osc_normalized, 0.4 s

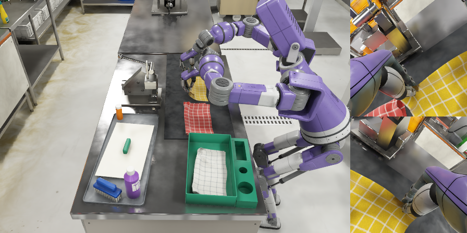R 623 -174 65, -2 0 -100, 97 25 -2, 0, tips 14 37 125, 21 49 125, 4 52 126, -13 47 121. L 579 -4 66, -2 0 -100, -97 -25 2, 0, tips 15 -36 125, 22 -50 125, 4 -48 126, -13 -47 122. Base. Camera 324 1303 958, 19 -75 -63, -97 -24 0

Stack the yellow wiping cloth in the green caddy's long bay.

[-0.018, -0.004, 0.034, 0.000, 0.000, 0.000, 1.00, 0.000, 0.000, 0.000, 0.000, 0.000, 0.000, 0.000, 0.000, 0.000, 0.000, 0.000, 0.000, -0.018, -0.005, 0.034, 0.000, 0.000, 0.000, 1.00, 0.000, 0.000, 0.000, 0.000, 0.000, 0.000, 0.000, 0.000, 0.000, 0.000, 0.000, 0.000, 0.000, 0.000, 0.000]
